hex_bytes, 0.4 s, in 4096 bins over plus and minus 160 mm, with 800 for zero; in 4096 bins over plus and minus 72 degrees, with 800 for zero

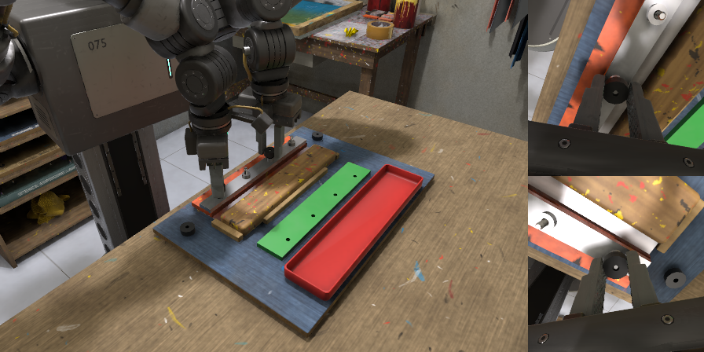R -90 444 580, 0 100 0, 9 0 -100, 23. L 5 443 697, 0 100 0, 91 0 -42, 24. Camera 507, -1 59 81, 100 2 0

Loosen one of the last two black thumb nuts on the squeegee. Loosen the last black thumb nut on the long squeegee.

7FD7FF8047FB7FF64BAA48017FE7FE80080064CB03
